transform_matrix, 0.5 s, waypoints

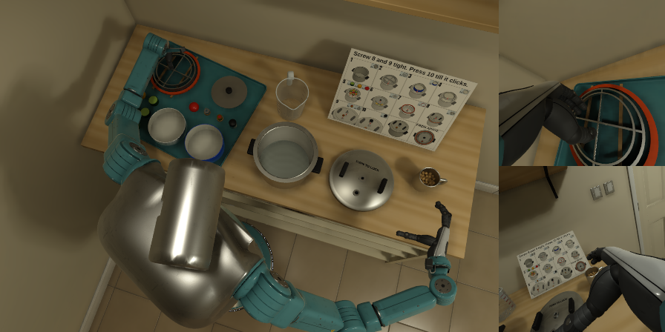R 514 -434 219, 22 88 -42, 97 -23 3, 96, tips 15 -30 113, 21 123 113, 4 123 114. L 437 628 84, -9 -14 -99, -52 -84 17, 40, tips 15 -19 124, 21 -74 126, 4 -74 125. Base. Camera 60 -233 1395, 19 24 -95, 67 -74 -5
right matrix: 0.071 0.973 0.219 0.514 0.419 -0.229 0.879 -0.434 0.905 0.029 -0.424 0.219; gripper: 0.096; thumb: 0.015 -0.030 0.113; index: 0.021 0.123 0.113; middle: 0.004 0.123 0.114
left matrix: 0.852 -0.516 -0.091 0.437 -0.524 -0.839 -0.144 0.628 -0.002 0.170 -0.985 0.084; gripper: 0.040; thumb: 0.015 -0.019 0.124; index: 0.021 -0.074 0.126; middle: 0.004 -0.074 0.125
base: 0.000 0.000 0.000

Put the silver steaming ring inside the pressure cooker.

left matrix: 0.854 -0.512 -0.086 0.437 -0.520 -0.842 -0.148 0.624 0.003 0.171 -0.985 0.033; thumb: 0.015 -0.019 0.125
